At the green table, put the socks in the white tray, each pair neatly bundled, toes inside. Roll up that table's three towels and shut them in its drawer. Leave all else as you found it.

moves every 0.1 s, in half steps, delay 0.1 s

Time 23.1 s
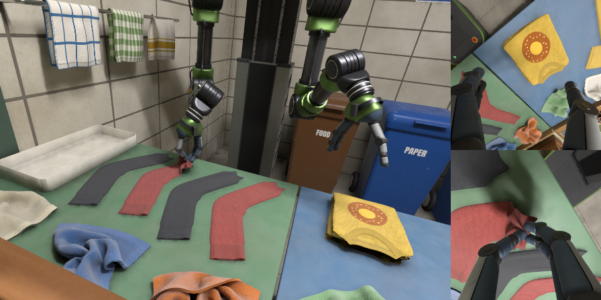C525 R474603453500600500584500554000t500493645i512506647m488504646e479562546 L592566402508599485546483413126t500575645i512426647m488426647e583562497

R462422475499498503500 L502488490500502500500
R456416471 L502488490
R450410469498494505500 L503486489
R446406465497490506500 L503486487
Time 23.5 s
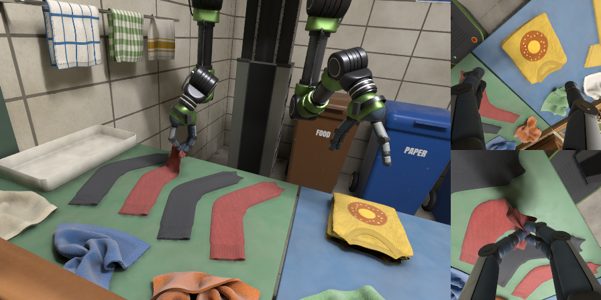C525 R468591448500600500584500554000t500493645i512506647m488504646e480562539 L593565400508599485545483412126t500575645i512426647m488426647e583562494

R445404463495486507500 L503486487498502501500
R445404459495486507500 L501488488
R450402456493486508500 L502486490
R457402452493486508500 L501486488500502500500
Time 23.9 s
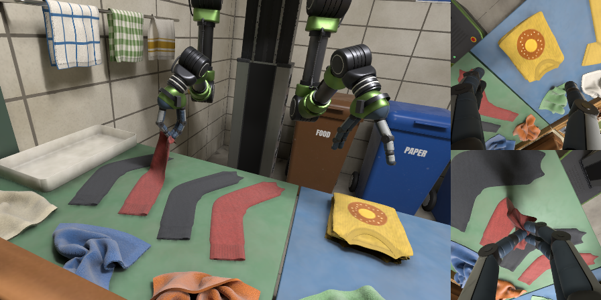C525 R459576442496600497580505560000t500493645i512506647m488504646e480562528 L593563398507599485545483412126t500575645i512426647m488426647e583562491

R464398449493484508500 L501486488
R471394443495486507500 L501488488500502500500
R475390439493486508500 L503486487
R480386436493486508500 L503486489499502498500
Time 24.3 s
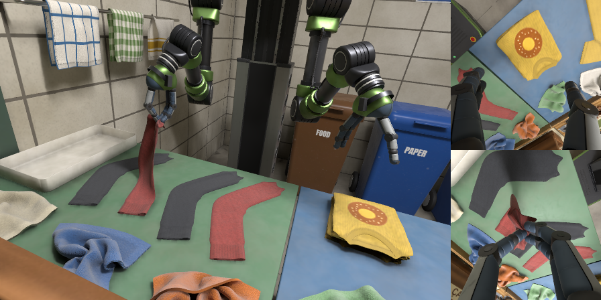C525 R453559433492599493574510566000t500493645i512506647m488504646e478560512 L593561396507599485544483412126t500575645i512426647m488426647e583562487

R482384435493486508500 L503486489
R484382434493486508500 L502488490500502500500
R484388434492486506500 L502486490500502500500
R486394433492484506500 L501486488
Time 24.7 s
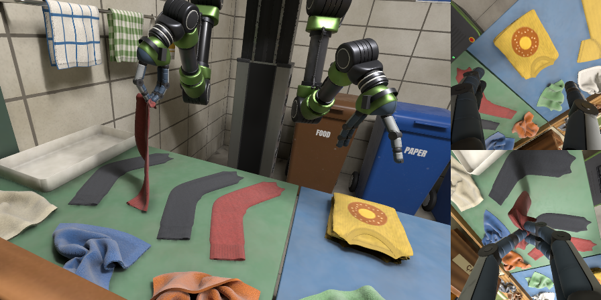C525 R450541422489599489568516571000t500493645i512506647m488504646e475553494 L593559394508599485543483411126t500575645i512426647m488426647e583562484

R488406434494484505500 L501486488500502500500
R493418434495484503500 L501486488
R499434433496482502500 L503486489
R507448431496482502500 L502488490500502500500
